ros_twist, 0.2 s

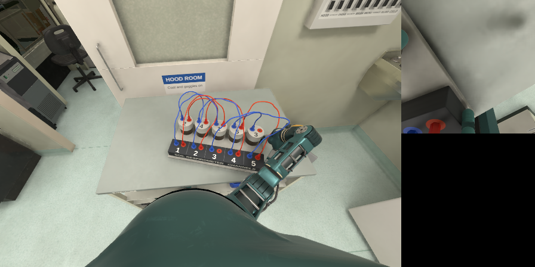R 401 -432 902, -1 -2 -100, -97 -25 2, 144, tips 0 -78 155, 73 42 152, -68 39 154. Base. Head -8 54. Camera 96 -46 1572, 58 -6 -81, -14 -99 -2

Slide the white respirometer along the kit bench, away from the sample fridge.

twist: {linear: {x: 0.000, y: 0.009, z: 0.003}, angular: {x: -0.01, y: 0.00, z: 0.00}}
gripper: {position: 0.148}
thumb: {thumb_x: 0.000, thumb_y: -0.012, thumb_z: -0.007}
index: {index_x: 0.000, index_y: 0.000, index_z: 0.000}
middle: {middle_x: -0.009, middle_y: 0.004, middle_z: -0.005}
cmd_vel: {linear: {x: 0.000, y: 0.000}, angular: {z: 0.00}}
head: {pan: 0.00, tilt: 0.00}
